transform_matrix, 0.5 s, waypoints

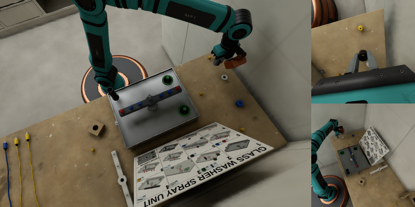R 356 637 59, 0 0 -100, -11 99 0, 24. Camera 725 220 712, -36 6 -93, 29 95 -6
matrix: -0.994 -0.111 -0.004 0.356 -0.111 0.994 -0.002 0.637 0.004 -0.001 -1.000 0.059; gripper: 0.024

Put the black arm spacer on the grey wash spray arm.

matrix: -0.994 -0.110 -0.001 0.390 -0.110 0.994 -0.002 0.522 0.001 -0.001 -1.000 0.111; gripper: 0.000
